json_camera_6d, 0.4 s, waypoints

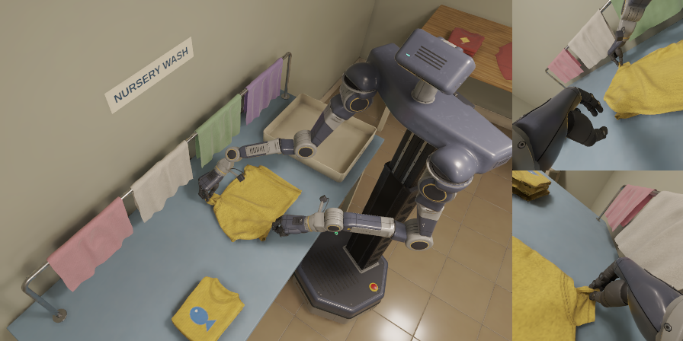R -216 120 1637, -22 70 68, -77 30 -56, 0, tips 14 36 126, 24 50 125, 5 51 127, -10 42 57, -22 41 51. L 104 235 1460, -33 53 78, 93 34 16, 28, tips 15 -25 124, 23 -68 125, 7 -68 125, -10 -40 66, -21 -39 60. Base. Camera 2218, 3 -61 -79
{"right": {"position": [-0.216, 0.120, 1.637], "rotation": [0.598, 0.646, -0.474, -0.771, 0.304, -0.559], "gripper": 0.000, "thumb": [0.014, 0.036, 0.126], "index": [0.024, 0.050, 0.125], "middle": [0.005, 0.051, 0.127], "ring": [-0.010, 0.042, 0.057], "little": [-0.022, 0.041, 0.051]}, "left": {"position": [0.104, 0.235, 1.460], "rotation": [0.175, -0.775, 0.607, 0.928, 0.336, 0.162], "gripper": 0.028, "thumb": [0.015, -0.025, 0.124], "index": [0.023, -0.068, 0.125], "middle": [0.007, -0.068, 0.125], "ring": [-0.010, -0.040, 0.066], "little": [-0.021, -0.039, 0.060]}, "base": [0.000, 0.000, 0.000]}

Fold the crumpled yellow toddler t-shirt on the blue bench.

{"right": {"position": [-0.250, 0.129, 1.632], "rotation": [0.492, 0.701, -0.516, -0.809, 0.148, -0.569], "gripper": 0.000, "thumb": [0.017, 0.062, 0.117], "index": [0.021, 0.042, 0.122], "middle": [0.005, 0.040, 0.121], "ring": [-0.010, 0.042, 0.056], "little": [-0.021, 0.041, 0.051]}, "left": {"position": [0.104, 0.235, 1.460], "rotation": [0.175, -0.776, 0.607, 0.928, 0.336, 0.162], "gripper": 0.028, "thumb": [0.015, -0.025, 0.124], "index": [0.024, -0.069, 0.125], "middle": [0.007, -0.069, 0.125], "ring": [-0.010, -0.040, 0.066], "little": [-0.021, -0.039, 0.059]}, "base": [0.000, 0.000, 0.000]}
